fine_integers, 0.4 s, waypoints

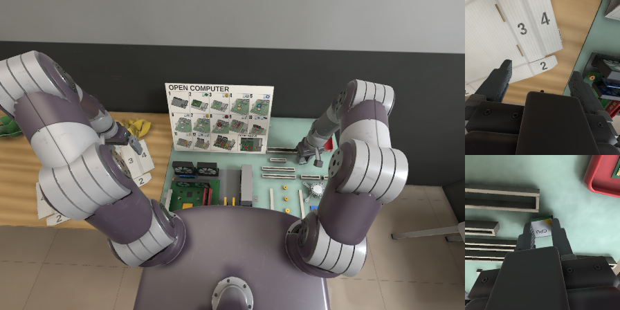R 437 -285 17, 0 0 -100, 26 -97 0, 30. L 370 425 152, 1 0 -100, 0 -100 0, 94. Base. Camera 9 4 807, 48 2 -88, 5 -100 0
43690,-28528,1691,31135,4133,-55,2965,36961,42477,15184,-31386,-2,-79,9400,0,0,0

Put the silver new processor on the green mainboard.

43678,-28523,6859,31163,4124,-103,0,36892,42487,15218,-31376,-3,-103,9400,7,0,-1
